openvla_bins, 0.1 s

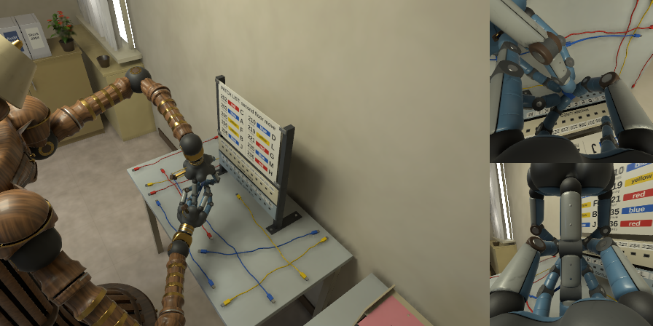R -183 106 1444, 26 -83 50, 73 51 46, 30, tips 0 -24 179, 25 0 179, 0 25 179, -25 0 179. L -176 83 1462, 7 53 84, -96 -19 19, 9, tips 0 15 162, 127 0 172, 0 -14 162, -122 0 175. Base. Camera 2049, 2 -76 -65

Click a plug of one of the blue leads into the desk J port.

128 128 128 128 128 128 26 128 130 128 127 128 128 128 127 128 129 128 128 128 128 128 128 128 128 0 128 128 128 128 128 128 128 128 128 128 128 128 128 128 128
